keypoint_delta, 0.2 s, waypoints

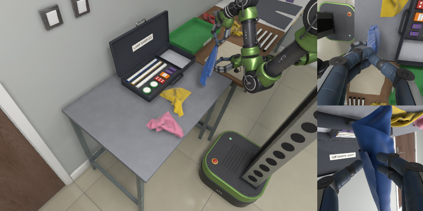R 389 791 973, -94 34 -2, 2 0 -100, 23, tips 0 -21 145, 12 19 146, -12 19 146. L 340 598 936, 2 100 -2, -78 3 62, 0, tips 0 6 145, 12 -3 147, -12 -5 147. Base. Camera 1761, 4 77 63, 100 -5 0

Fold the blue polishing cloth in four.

R500500500500500492500500508t500504500i500495500m500497500 L500500500497500503504500497t500490495i500509496m500510496 B500500500
